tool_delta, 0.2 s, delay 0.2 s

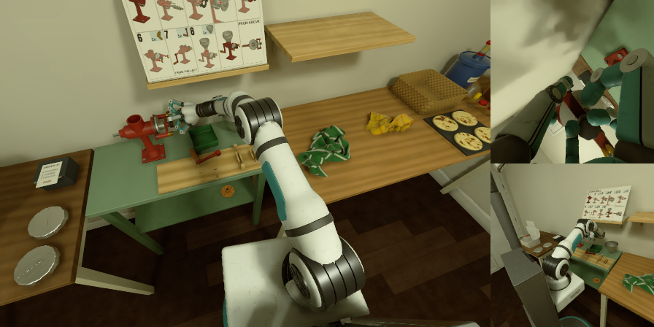R -339 645 723, -93 35 9, -8 6 -100, 29, tips 0 -13 152, 26 -8 108, 16 22 108, -16 22 108, -25 -9 108. Base. Head -9 54. Camera 789, 0 81 58, 100 0 0

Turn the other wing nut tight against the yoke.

R501510498499500500508t500539473i499499500m500500500r500500501l501501500 B500500500
